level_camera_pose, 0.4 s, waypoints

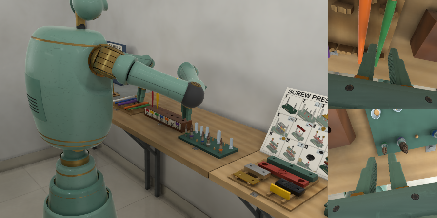R 109 539 1442, 0 100 0, 62 0 -78, 19. L -127 572 1801, -17 98 -13, 62 0 -79, 21. Base. Camera 647, 0 33 94, 100 -1 0
R527635611500600500562500422019 L468643700483598487562500421021 B500500500

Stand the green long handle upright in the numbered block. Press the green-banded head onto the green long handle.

R528635610501600500562500422019 L468645701471593477562500422021
